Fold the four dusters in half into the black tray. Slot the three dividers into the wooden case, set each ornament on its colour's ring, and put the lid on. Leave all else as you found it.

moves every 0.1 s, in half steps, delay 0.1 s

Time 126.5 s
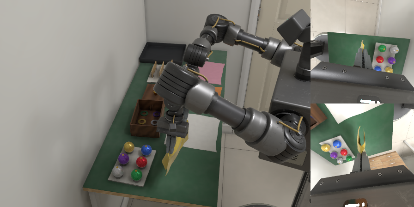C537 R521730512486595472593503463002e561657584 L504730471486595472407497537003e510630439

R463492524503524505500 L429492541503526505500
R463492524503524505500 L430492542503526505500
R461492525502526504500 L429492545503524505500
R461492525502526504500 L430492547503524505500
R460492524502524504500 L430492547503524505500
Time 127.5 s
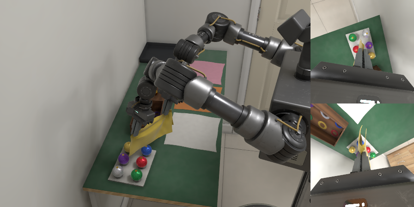C537 R502727524470594486569511428002e561654581 L469726493471595486431489572003e510634451

R459492520504524503500 L433492552505524504500e495528528
R457492521505524504500 L434492551505526504500e492534532
R456492519505526504500 L436492550504526503500e494538531
R455492517505526504500 L436492550504526503500e497540536
R457492517504524503500e491488457 L438492549505524504500e499542541
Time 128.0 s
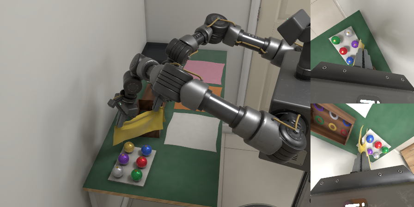C537 R491725529466594496552515416002e559652574 L453725506467594495448486584003e509642458

R465494514504520503500e495484462 L449494541505520504500e499538537
R473494510503514501500e496486468 L464496531504514503500
R487496505501508502500e498492483 L482496517
hold
hold
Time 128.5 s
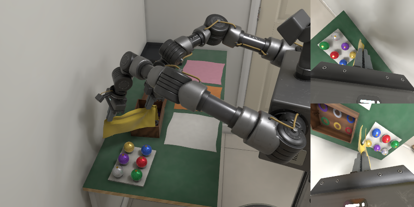C537 R484724532465594502540517410002e557650566 L443724514465594502459483590003e509650467

hold
hold
hold
hold
hold
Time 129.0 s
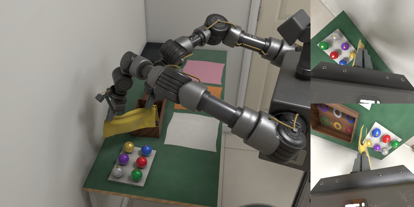C537 R484724532465594502540517410002e557650566 L443724514465594502459483590003e509650467

hold
hold
hold
hold
hold
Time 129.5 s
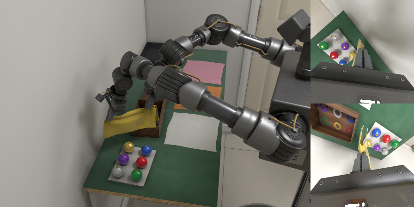C537 R484724532465594502541517410002e557650566 L443724514465594502459483589003e509650467

hold
hold
hold
hold
hold
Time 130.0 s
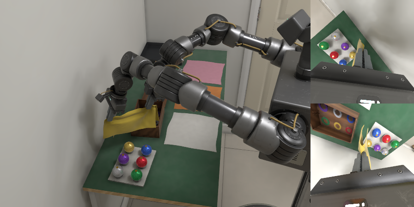C537 R484724532465594502540517410002e557650566 L443723514465594502459483589003e509650467

hold
hold
hold
hold
hold
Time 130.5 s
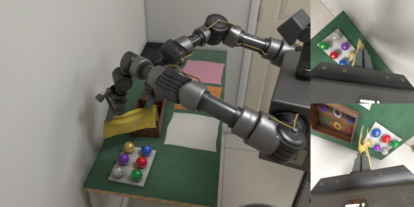C537 R484724532465594502541517410002e557650566 L444724514465594502459483589003e509650467

hold
hold
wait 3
B500500497
B500500491
B500500483
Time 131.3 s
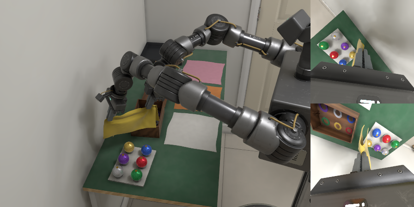C537 R484724532465594502540517410002e557650566 L444724514465594502459483590003e509650467

B500500475
R502500504 B500500468
L502498504 B500500461
L502500504500502500500 B500500455
R503498501 B500500449
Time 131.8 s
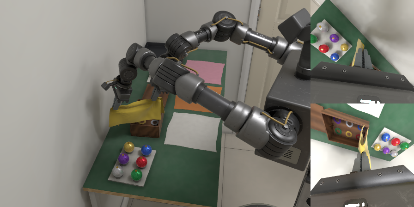C537 R492724549465594506530517406002e567650574 L449723536466594506470483594003e509650480

L501500502 B500500443
R502500504 B500500439
B500500433
B500500429
R503498501 L503498501 B500500426
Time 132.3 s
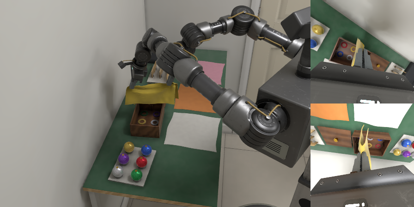C537 R512724580467594514507517402002e589650586 L467724577468594514493483598003e512650507

L503498501 B500500423
B500500419
B500500418
B500500415
B500500415
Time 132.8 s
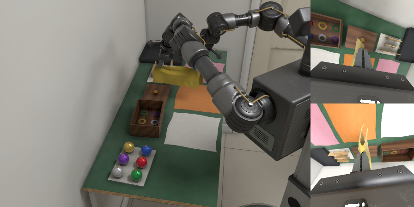C537 R552724615474594524475517405002e630650595 L508724627475594524525483595003e530650548

B500500416
B500500416
B500500418
B500500418
B500500423
